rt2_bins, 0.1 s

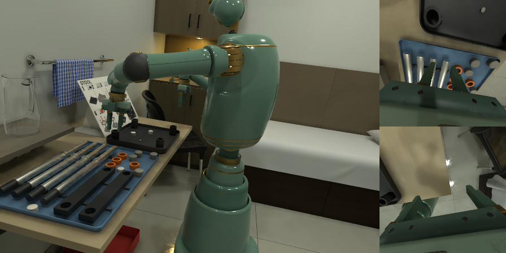R 331 -347 899, 0 0 -100, 0 -100 0, 110. L 501 208 870, 1 11 -99, -100 4 -1, 38. Base. Camera 24 1171 1231, 15 -94 -29, -98 -19 11

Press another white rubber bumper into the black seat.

0 128 128 128 128 128 128 0 128 147 127 132 128 127 167 128 128 128
